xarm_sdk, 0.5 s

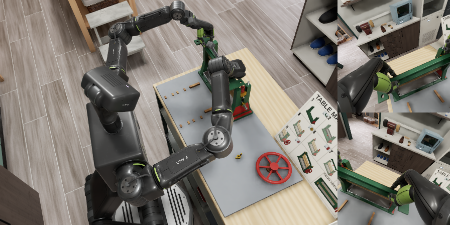R 543 192 284, -6 33 -94, 99 14 -1, 2, tips 16 34 124, 18 57 126, 7 45 62, -10 42 56, -22 42 51. L 512 397 286, 4 -34 -94, -99 -14 0, 2, tips 16 -34 124, 17 -57 126, 6 -45 62, -11 -43 56, -22 -42 51. Base. Camera 161 -618 1310, 6 56 -82, 96 -26 -11
right.set_servo_cartesian([542.8, 191.6, 283.7, -179.5, -19.6, 97.9])
right.set_gripper_position(17)
right.move_thumb(16.3, 34.5, 124.2)
right.move_index(17.7, 57.5, 126.0)
right.move_middle(6.6, 45.4, 62.4)
right.move_ring(-10.4, 42.3, 55.8)
right.move_little(-22.1, 41.7, 50.6)
left.set_servo_cartesian([512.1, 397.0, 286.0, 179.8, -19.8, -82.1])
left.set_gripper_position(18)
left.move_thumb(16.3, -34.3, 124.2)
left.move_index(16.6, -57.3, 125.7)
left.move_middle(6.3, -45.2, 62.3)
left.move_ring(-10.5, -42.6, 55.8)
left.move_little(-22.2, -42.1, 51.0)
base.move(0.0, 0.0, 0.0)

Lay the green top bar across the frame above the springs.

right.set_servo_cartesian([582.2, 195.6, 281.7, -180.0, -19.8, 98.1])
right.set_gripper_position(5)
right.move_thumb(17.4, 55.3, 116.2)
right.move_index(19.7, 35.7, 116.6)
right.move_middle(6.6, 44.5, 62.9)
right.move_ring(-10.6, 42.5, 55.7)
right.move_little(-21.8, 41.6, 50.5)
left.set_servo_cartesian([549.9, 401.4, 282.4, 180.2, -19.7, -82.0])
left.set_gripper_position(0)
left.move_thumb(19.1, -55.3, 116.1)
left.move_index(20.4, -35.3, 116.0)
left.move_ring(-10.7, -42.8, 55.4)
left.move_little(-21.8, -42.1, 51.2)
base.move(0.0, -0.1, 0.0)
